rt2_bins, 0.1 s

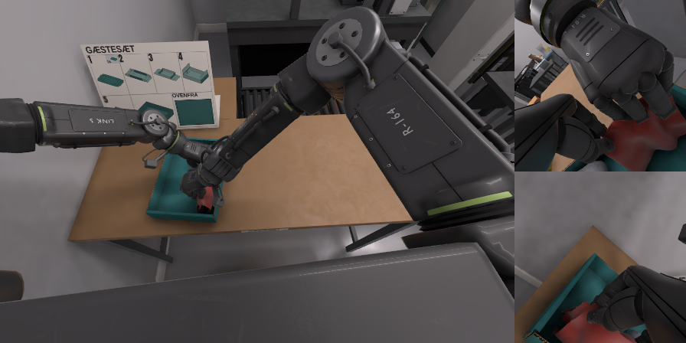R 381 132 902, 0 0 -100, 20 98 0, 0, tips 14 33 105, 18 44 106, 5 44 106, -10 39 103, -23 40 92. L 462 114 903, 0 -1 -100, 20 98 -1, 0, tips 15 -32 105, 18 -44 106, 3 -42 106, -11 -38 103, -23 -40 91. Base. Head -7 60. Camera 121 -7 1468, 49 -6 -87, -12 -99 0

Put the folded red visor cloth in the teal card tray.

0 129 132 126 128 128 128 255 128 128 128 128 128 128 128 128 128 128 128 128 128 128 128 128 132 126 128 128 128 254 128 128 128 128 128 128 128 128 128 128 128 128 128 128 128 128 128 128 128 128
